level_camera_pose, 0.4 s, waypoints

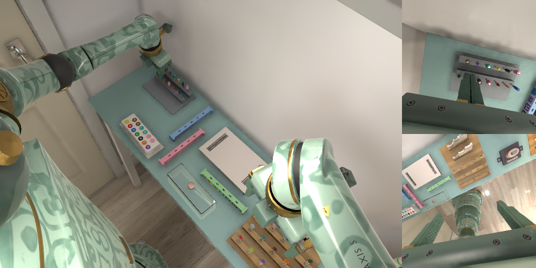R 127 565 155, 0 100 0, 48 0 -88, 110. L -131 869 752, 12 99 10, 68 -1 -73, 0. Base. Camera 932, 1 87 50, 100 -1 0
R532641289500600500548500412110 L467717438512599510568499427000 B500500500

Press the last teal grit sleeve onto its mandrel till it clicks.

L468717440511599509568499427005
